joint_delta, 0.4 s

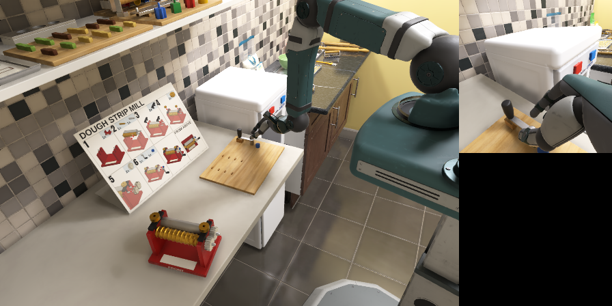R joints 11 72 108 -57 61, 622 -70 922, 61 42 -68, 57 -82 0, 12, tips 16 28 125, 15 66 125, 7 43 75. Torso joints 853. Base. Camera -51 699 1585, 59 -55 -59, -72 -69 -8

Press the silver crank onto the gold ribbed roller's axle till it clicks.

R501554450497498499t500500500i501500500m500500500
